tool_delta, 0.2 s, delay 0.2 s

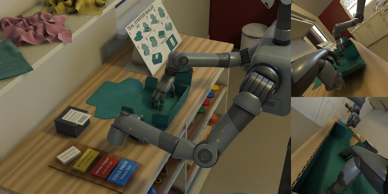R 37 1233 1606, -5 100 -1, -62 -3 -78, 96, tips 17 -14 121, 29 105 124, 6 107 124, -18 107 121. L -90 1187 1351, 15 89 43, -27 46 -85, 12, tips 17 -26 105, 26 -65 106, 6 -44 68, -13 -40 60. Base. Camera 1248, -3 60 80, 100 5 0

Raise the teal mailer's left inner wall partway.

R502499520501502500493t501507502i500501500m500498502r500499500 L502495518504507511494t501495501i500504502m500499498r500499499 B500500500
